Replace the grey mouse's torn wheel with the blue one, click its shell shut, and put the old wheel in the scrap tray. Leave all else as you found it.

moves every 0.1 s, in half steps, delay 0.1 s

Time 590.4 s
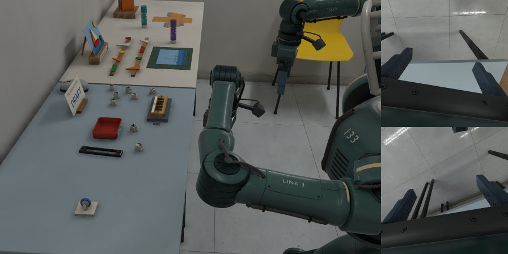C531 R574645556499600501470500405110e643594584 L525667491500600500470500404110e520628418

hold
B500499501
B501497504
B503493508
B505490512
B506486517
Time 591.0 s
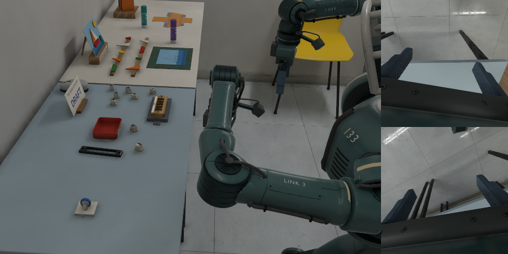C531 R573645556499600501471500404110e642594586 L524667491500600501472501404110e521628419

B507483521
B508480524
B509478527
B511475531
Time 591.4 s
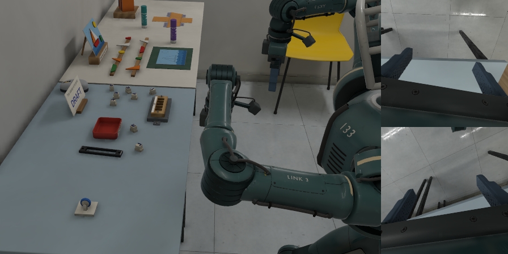C531 R565645561499600501478500403110e631594597 L522667493500600501478501402110e524628420

B512473534
B513471537
B514469539
B515466541
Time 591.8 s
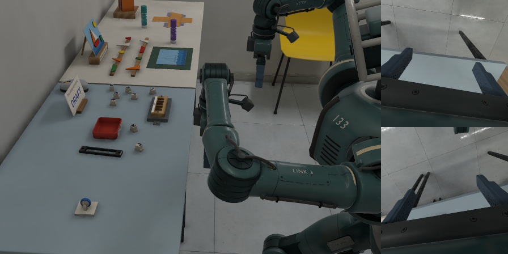C531 R555645567499600500487500401110e619594607 L518667495500600501487501401110e527628422

B515465543
B516464545
B517463547
B517462547
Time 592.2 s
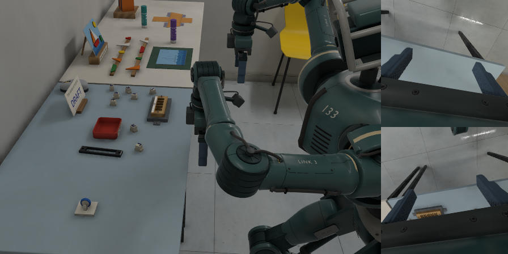C531 R539645574499600500501500400110e593594625 L513667497500600501502501400110e532628427

B517462548
B517462548
B517462548
B517462547
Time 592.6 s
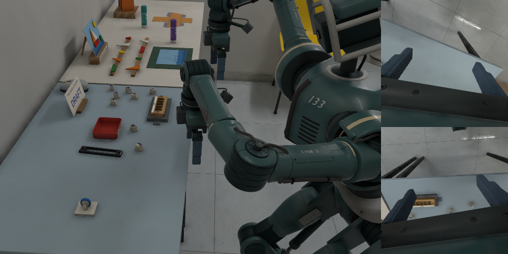C531 R523645577499600500514500401110e574594634 L507667498500600501515501401110e535628431

B517463546
B516464544
B515465543
B514466541
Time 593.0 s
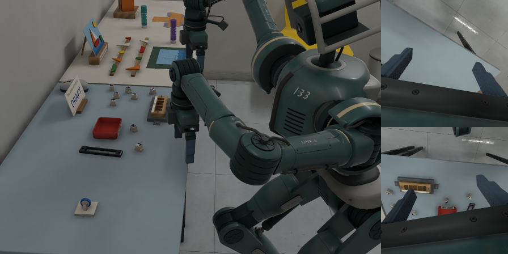C531 R506645580499600500528500404110e548594642 L501667499500600501529501404110e538628436

B514468539
B513471537
B512473534
B511476530
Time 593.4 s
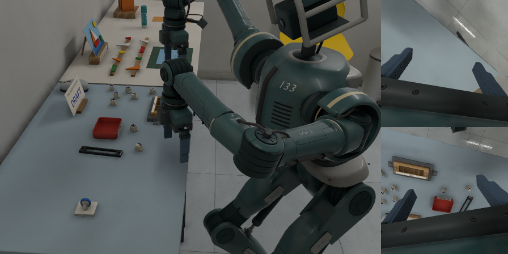C531 R491645580499600500539500408110e525594647 L496667499500600501540501408110e540628441

B509478527
B508481524
B507484520
B505487516
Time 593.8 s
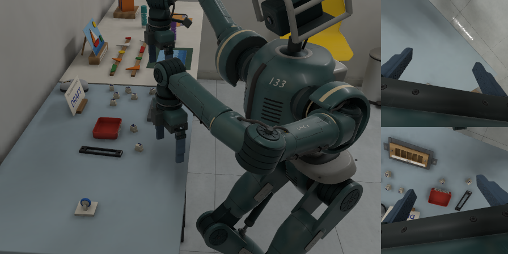C531 R481645578499600500547500412110e509594648 L492667498500600501547501412110e541628444

B504490512
B503494508
B501497503
B500499501
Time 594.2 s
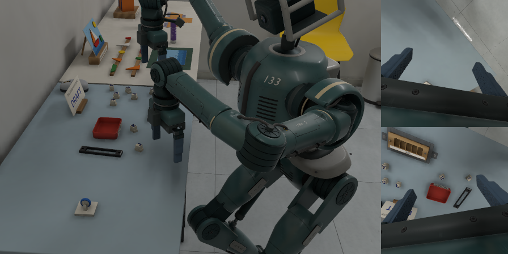C531 R476645577499600500550500413110e502594648 L491667498500600500551500414110e542628446

B500499501
B501498502
B501497503
B501496505
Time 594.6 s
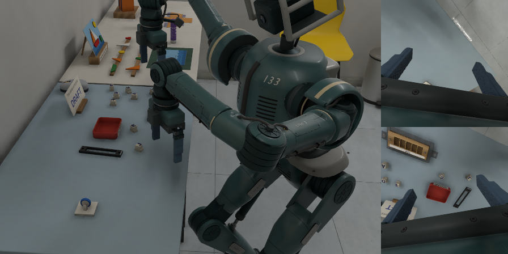C531 R476645577499600500550500414110e501594648 L491667498500600501551501414110e542628446

B502496506
B503495506
B503494507
B502493508
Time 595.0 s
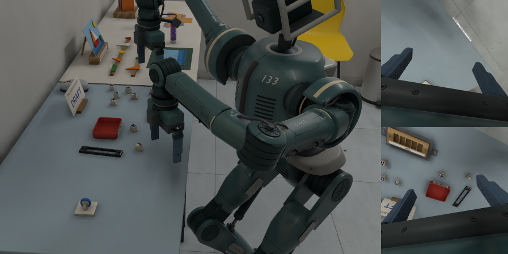C531 R473645577499600500552500415110e497594648 L490667498500600501553501415110e542628447

B502493509
B503492510
B504492510
B504491510
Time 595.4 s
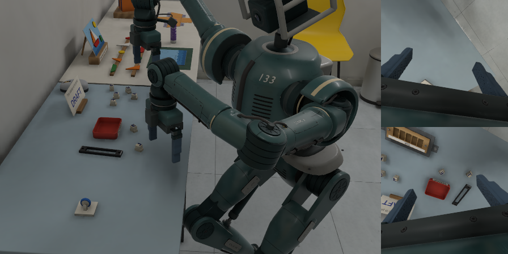C531 R470645576499600500554500416110e491594648 L489667497500600501555501417110e542628448

B504491511
B504491512
B504490512
B504490512
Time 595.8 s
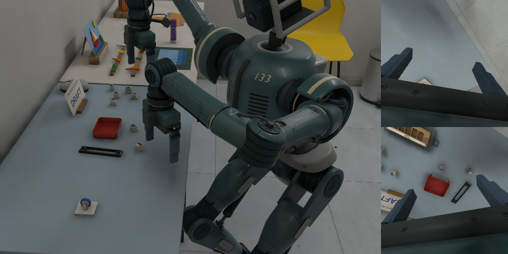C531 R466645575499600500557500418110e486594648 L487667497500600501558501418110e543628449

B504490512
B504490512
B504490512
B504490512
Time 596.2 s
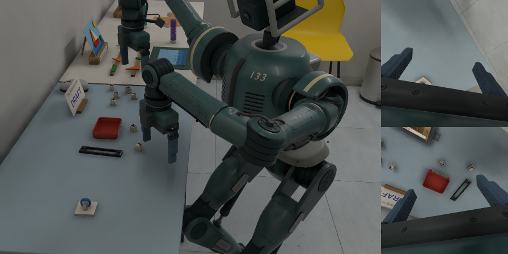C531 R462645574499600500560500420110e479594647 L486667497500600501561501420110e543628451

B504491512
B504491512
B503491511
B503491510
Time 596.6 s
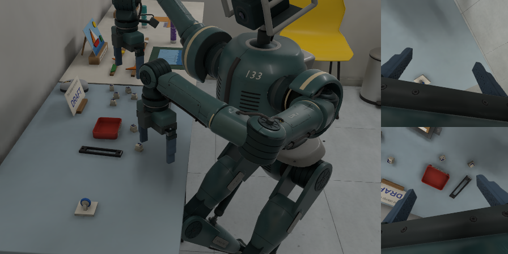C531 R458645572499600500563500422110e472594646 L485667496500600501563501423110e543628452

B503492510
B503493509
B503493508
B503494508
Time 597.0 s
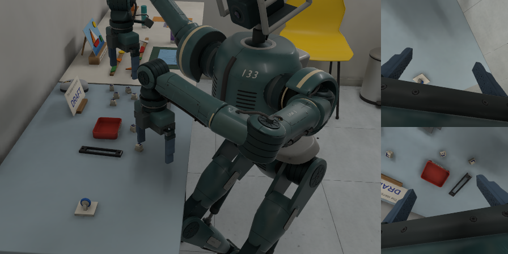C531 R454645571499600500565500424110e466594645 L483667496500600501566501425110e543628454

B502495507
B502496506
B502496504
B501497503
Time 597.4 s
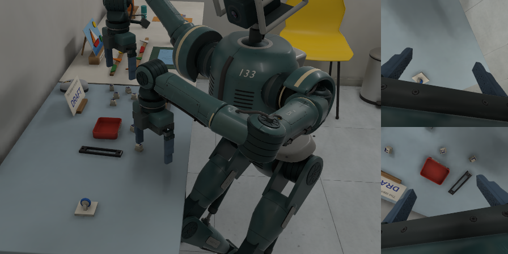C531 R452645570499600500567500425110e463594644 L483667495500600501567501426110e543628454

B501497503
hold
hold
hold
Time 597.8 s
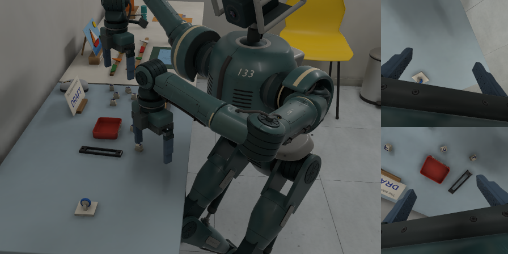C531 R451645569499600500567500426110e461594644 L482667495500600500568500427110e543628455

hold
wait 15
R498500501
R493498505500502500500
R484496510499506503500e505502509
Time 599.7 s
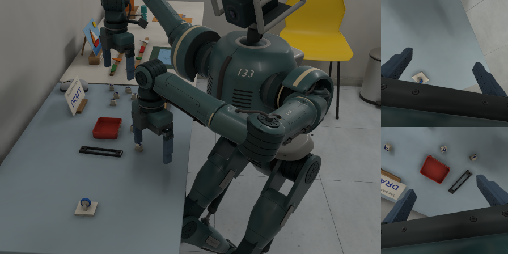C531 R451645570499600500567500426110e461594644 L482667495500600500568501427110e543628455

R474494516498508505500e512502515
R463490522498512505500e513504519
R454488531498516505500e515508524
R447488540496518508500e519510529
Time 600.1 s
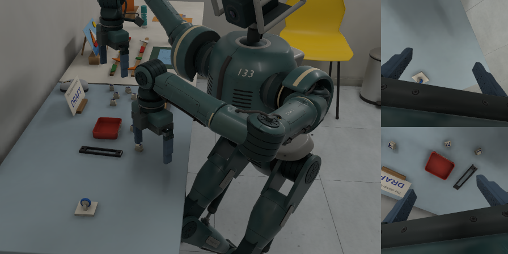C531 R444643574496600498561501421110e464595649 L482667495500600501568501427110e543628455

R442490551496520508500e522514532
R437490561496522508500e523518534
R437494572496524506500e524522536
R437498580496526506500e522528539
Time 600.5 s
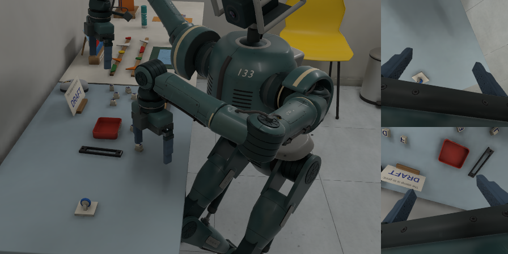C531 R433641584491600496550501413110e467598654 L482667495500600501568501427110e543628455

R438504588498526505500e522530537
R442510593499526503500e521532535
R447518596498526501500e518536532
R454526597499526498500e515540531
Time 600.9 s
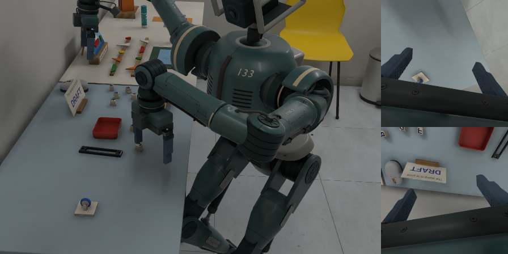C531 R420642602488599495532499405110e472605662 L482667495500600501568501427110e543628455

R462534596501524496500e515542529
R469542592501522496500e511542524
R475546585502520493500e507542521
R479548578502518493500e502544516
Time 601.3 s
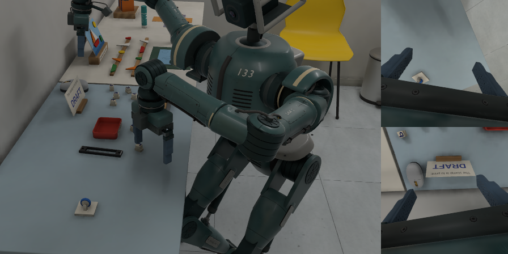C531 R411650626490599496513497401110e475616670 L482667495500600501568501427110e543628455

R485550569504516492500e503540514
R489548559503512490500e499532509
R495544551503510490500e498530507
R496540542504508492500e500526506
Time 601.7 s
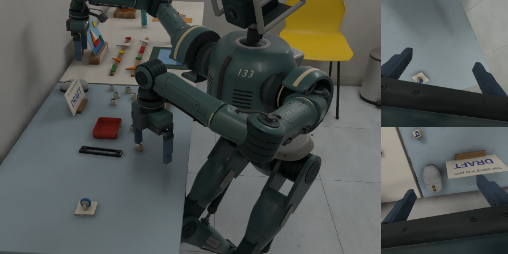C531 R408660639496600498503498400110e475622672 L482667495500600501568501427110e543628455

R497536533502506495500e498526505
R498528524502504495500e497520503
R500520517502504495500e498512501
R500514511e498508501
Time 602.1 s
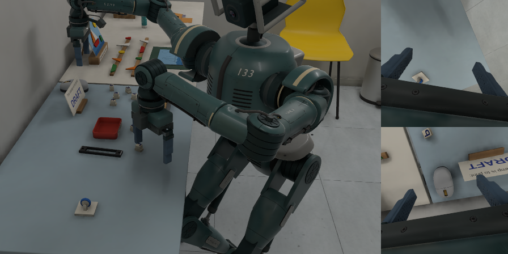C531 R407667646501600499498499400110e475628673 L482667495500600501568501427110e543628455

R500506506
hold
hold
hold
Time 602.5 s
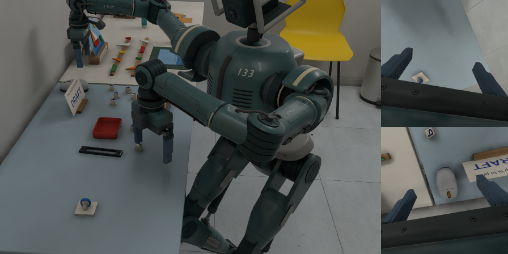C531 R407669648502600500497500400110e475629673 L482667495500600500568501427110e543628455

R497500499500500500466
R484504502499500498500
R469510503
R457524505501502497500
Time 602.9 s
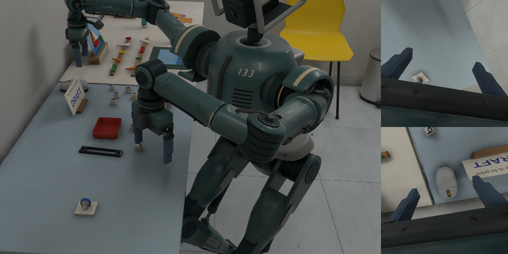C531 R405670648503600500497500400092e473629672 L482667495500600500568501427110e543628455

R455538504501502497500
R467554503
R484562502500500500500
R496556501
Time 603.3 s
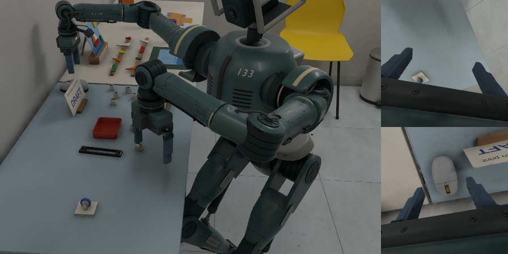C531 R397679649505600500496500400076e466632669 L482667495500600500568501427110e543628455

R500542500
R500522500
hold
hold
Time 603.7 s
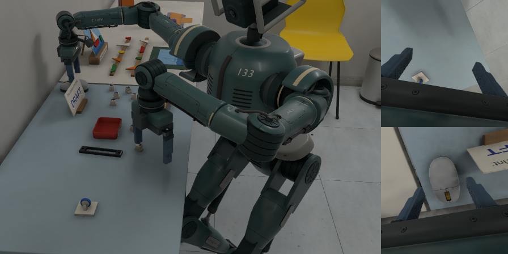C531 R397687649505600500496500400076e466631669 L482667495500600500568501427110e543628455

hold
R494510500
R489522500500500500494
R489530500
R494530500
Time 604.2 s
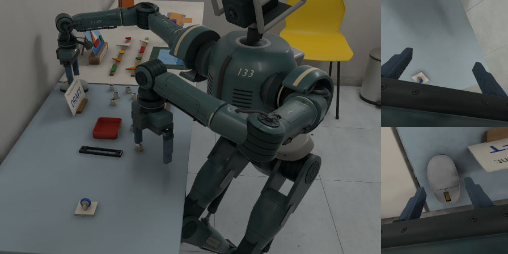C531 R395691649505600500496500400070e465632668 L482667495500600500568501427110e543628455

R498528501
R498526501
R500516500
hold
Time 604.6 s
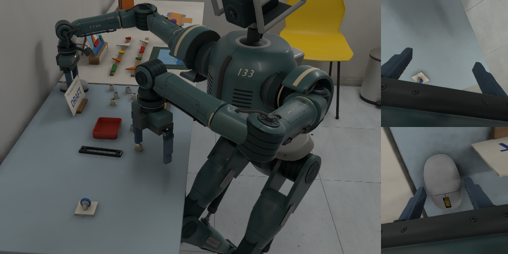C531 R395696649505600500496500400070e464633667 L482667495500600500568501427110e543628455

hold
R500500500500502500460
R500500500500502500460
R500500500500500500460
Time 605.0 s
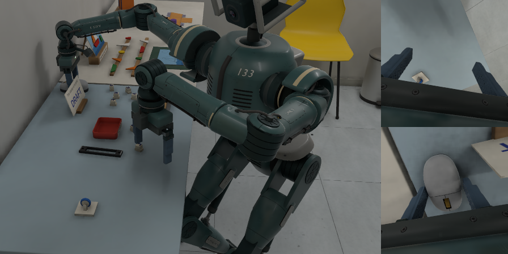C531 R395696649505600500495500400059e464633667 L482667495500600500568501427110e543628455

R500500500500500500490
R500500500500500500490
R500500500500500500490
hold
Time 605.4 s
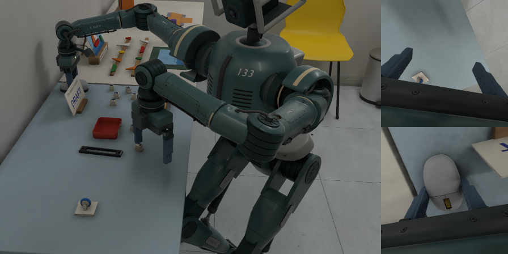C531 R395696649505600500495500400057e464633667 L482667495500600500568501427110e543628455

hold
hold
hold
hold
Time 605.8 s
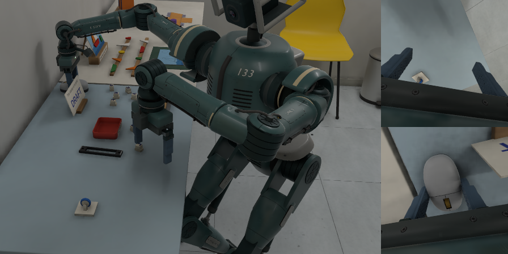C531 R395696649505600500495500400057e464633667 L482667495500600500568501427110e543628455

hold
R500480500 L500502500497504503464
R500458500 L501502497495508504500
R500434500 L503504497492512507500
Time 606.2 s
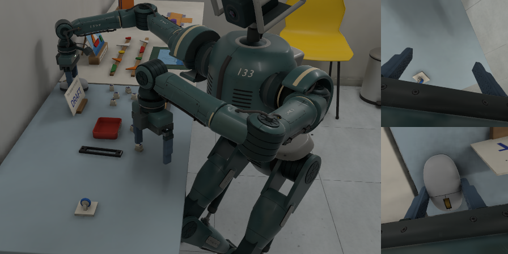C531 R395692649505600500495500400057e465632668 L482667495498600499566500425100e543628454

R502416499e503506501 L501506497490516512500
R509406497 L501506497489522517500
R522406490499500498500 L501506497488526519500
R554426478 L501508497487528522500
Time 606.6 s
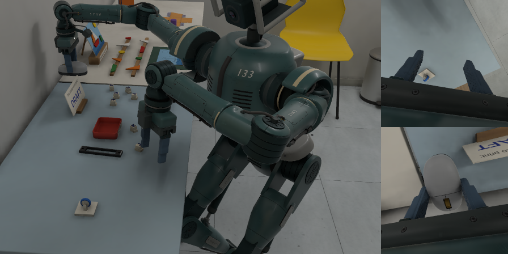C531 R396675648505600500495500400057e465633668 L482668494488599492555500417074e546628453

R586450467499502498500e557464528 L501510497488532526500
R607474455501504496500e575448530 L504508499489532527500
R614492446500506494500e575456526 L503508501489532527500
R608504429497506492500e555474516 L501508502491532529500
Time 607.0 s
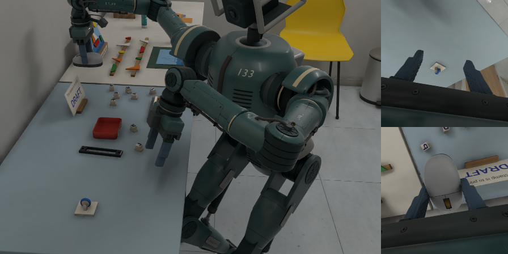C531 R415665640506600500493501400057e475626673 L483670494467594488535500406074e552630449

R595508410497506492500e524490506 L501508502493534528500
R577510396499508492500e488502496 L503506501496534529500
R563514386498508490500 L501508504498532529500
R552514379497508491500 L502506506498532530500
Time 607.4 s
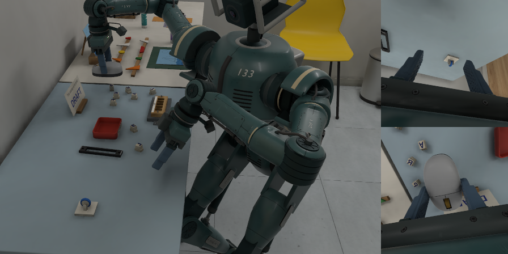C531 R434667621511599500488501401057e481623674 L483672495445583495510500400074e563635445

R544514376497508491500 L502506506500532530500
R539516373497508491500 L504506505503532531500
R536516375497508492500 L504506505506532530500
R536514375497510492500 L505504507507530525500
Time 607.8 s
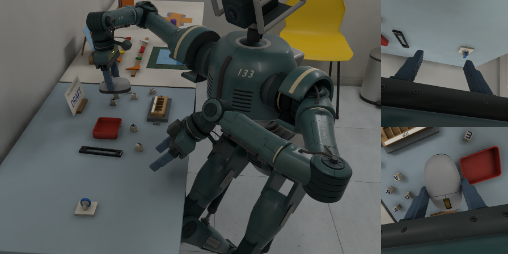C531 R443670594517599497482500402057e463630666 L484673496428569510486500401074e577643442

R536514375497510492500e398588388 L505502507506528523500
R536514375497510492500e416568373 L505502507506524521500
R536512375497508492500e434540375 L504502505506518517500
R536512376497508491500e450516384 L503502503507514512500
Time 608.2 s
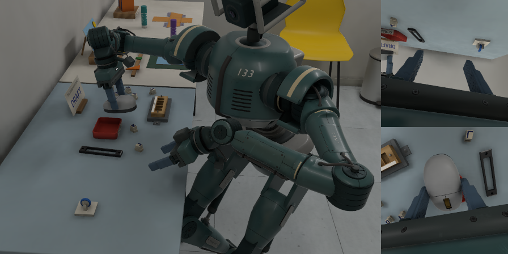C531 R452673564523597494475500403057e438650635 L485674497421554529466500406074e592649442

R536512376497510492500e461504386 L503502501503510509500
R536512375497510492500e471506385 L503502501501506504500
R536514375495508493500e483510383
R534514375495508491500 L498500501
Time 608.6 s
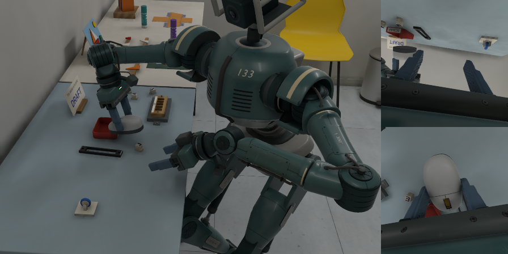C531 R459676540527596492469501405057e432651616 L486674498420550534461500408074e594650442

R534512377495510491500
R533512384495510493500
R529512396496508495500
R520510420496506495500
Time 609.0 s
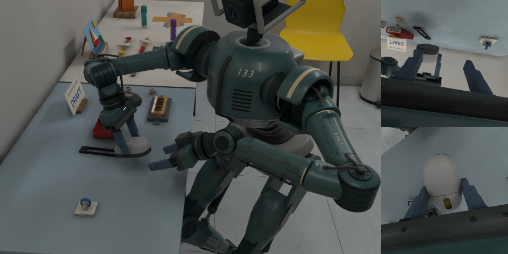C531 R466678515531594488463500407057e432654591 L485674498420550534461500408074e594649442

R513506447497504497500
R505502473
hold
hold
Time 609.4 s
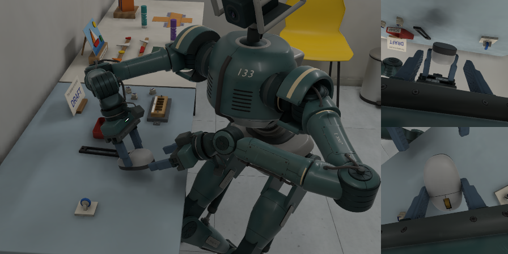C531 R469679505533594486461500408057e435654581 L485674498420550534461500408074e594649442

hold
hold
L491508503501498502500
L477518508501494502496
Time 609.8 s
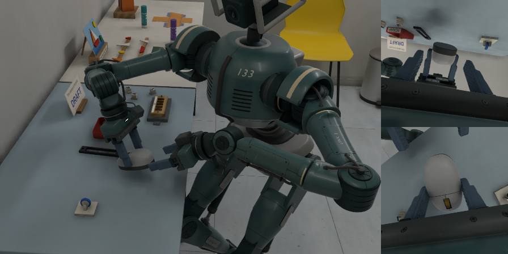C531 R469679505533594486461500408057e435654581 L485675498420550533461500408074e593650442

L463526515
L454530519501496502500
L456530518
R500500500 L461524516
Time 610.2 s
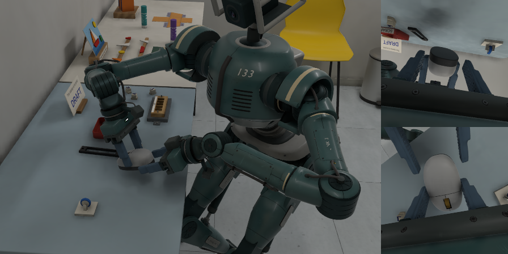C531 R468679505533594486461500408057e435654581 L477680501419549531464500407070e585655443

L470518511
L479512507
L489506504
hold
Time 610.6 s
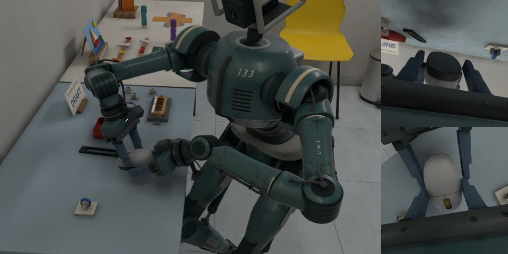C531 R468680505533594486461500408057e435654581 L471684503419549531464500407070e578660444

hold
L502500499500500500460
L500500500500500500460
L500500500500500500460
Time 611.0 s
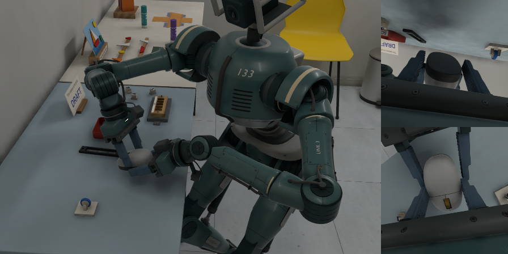C531 R468680505533593486461500408057e435654581 L471684503419549531464500407063e577660444

L500500500500500500460
L500498500500500500490
L500498500500500500490
L499500498500500500490
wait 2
L500500500
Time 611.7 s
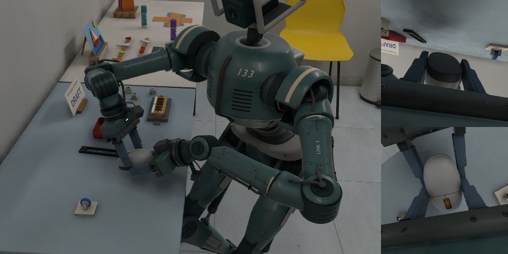C531 R468679505533593486461500408057e435654581 L471684503419549531464500407057e577660444

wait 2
R498494501
R496486501
R494480502
R493478505
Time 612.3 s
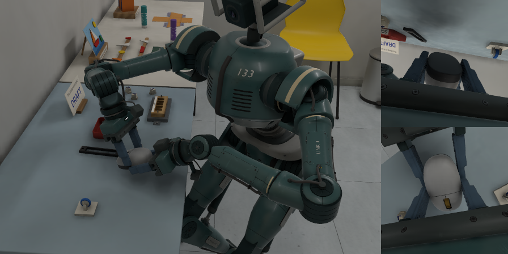C531 R468678505532594486461500408057e435654581 L470683504418548532464500407057e577660444

R492476503
R491472503
R492474503
R491474503 L500498500
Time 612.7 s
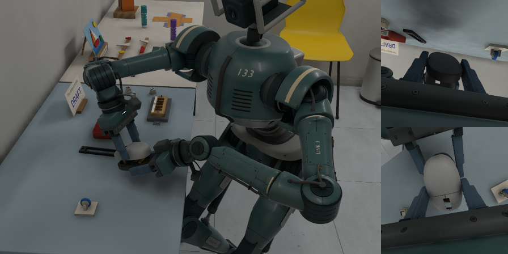C531 R466673506533594486461500408057e434651581 L471684503419549531464500407057e577660444

R491472503
R491472503
R494482502
hold
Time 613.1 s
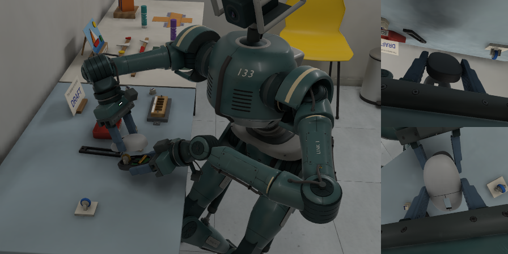C531 R465668506533593486461500408057e434648581 L471684503419549531464500407057e577660444

hold
R485500501501502502506 L502520499497500491506
R466500500504504505500e495478510 L504540499491500480500
R441502500505508509500e494466513 L502550499488500472500e468482499
